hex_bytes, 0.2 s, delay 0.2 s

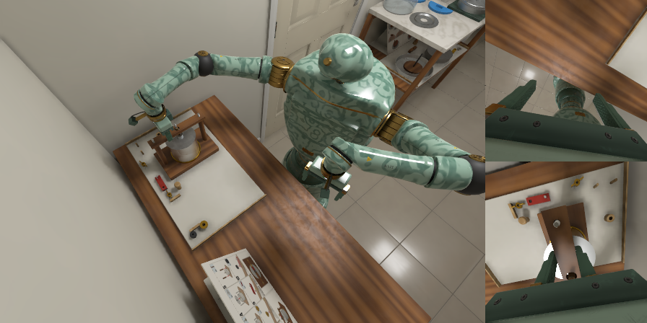R -319 798 578, -1 100 2, -61 -2 79, 35. L 243 757 329, 1 100 0, -79 0 61, 110. Base. Camera 1004, -2 87 49, 100 2 0

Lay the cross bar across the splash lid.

8047FC7F4800800800C55800800800800800800000800800800
